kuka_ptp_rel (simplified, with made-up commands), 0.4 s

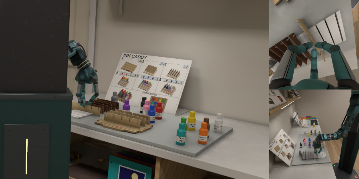R joints 28 15 84 -40 -91 -103, 399 -252 62, 0 0 -100, 33 94 0, 14, tips 0 -15 153, 13 8 153, -14 8 153. Torso joints 811. Base. Camera -1110 10 405, 94 -30 -17, -29 -95 7

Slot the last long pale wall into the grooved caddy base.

PTP_REL {A1 0.00, A2 0.01, A3 -2.26, A4 -0.01, A5 1.73, A6 1.42}
GRIP(0.0)
SET_thumb({thumb_x 0.0, thumb_y 4.1, thumb_z -0.3})
SET_index({index_x -2.7, index_y -1.1, index_z -0.1})
SET_middle({middle_x 5.4, middle_y -3.0, middle_z 0.1})
